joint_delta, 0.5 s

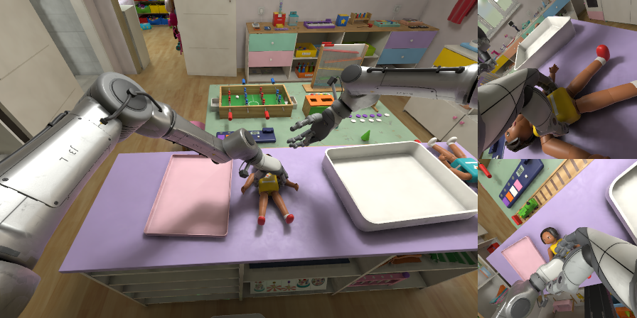R joints 83 66 -92 87 142 -57 86, 656 -213 954, -23 95 -23, 22 -18 -96, 69, tips 12 8 134, 25 93 135, 7 93 135, -11 43 71. L joints 91 17 -125 74 -2 15 93, 592 -142 771, 3 0 -100, -2 100 0, 66, tips 11 -7 134, 25 -89 135, 7 -90 135, -11 -47 60. Torso joints 690. Base. Head -3 46. Camera 137 -7 1390, 69 -3 -72, -5 -100 0

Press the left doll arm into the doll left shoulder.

R500500500500500500500499t500501500i500500500r500500500 L497501503499499500497506t500504500i500496500m500496500r500500500 B500500500
